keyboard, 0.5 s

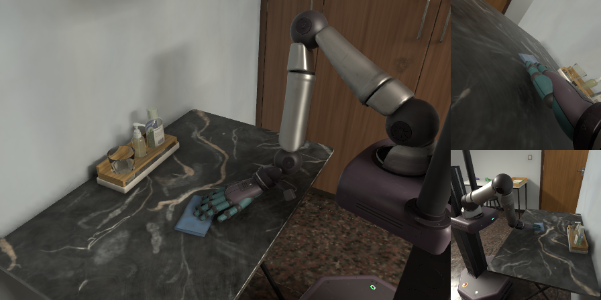R 12 768 812, -27 96 -5, -92 -28 -28, 29, tips 56 104 74, 29 143 97, 7 153 101, -16 144 98, -40 123 85. Base. Camera 1483, 0 54 84, 100 0 0

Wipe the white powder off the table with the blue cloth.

> d24 f1 w68 x15 index -1 0 0 middle -1 0 1 ring -2 0 -1
